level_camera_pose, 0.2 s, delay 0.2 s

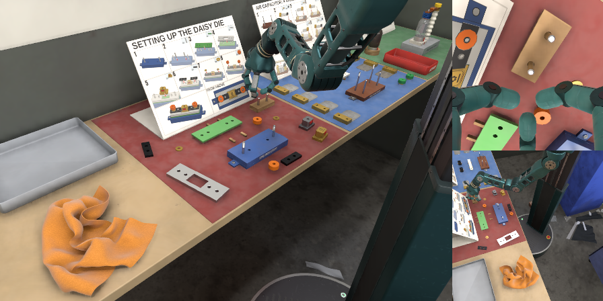R 121 587 1119, -2 100 -1, 67 1 -74, 20, tips 0 -18 137, 16 9 137, -16 9 137. Base. Camera 656, 2 59 80, 100 -3 0
R530647530498600499567501426020t500500500i500500500m500500500 B500500500

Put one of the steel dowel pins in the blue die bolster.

R533650535500600500561500420020
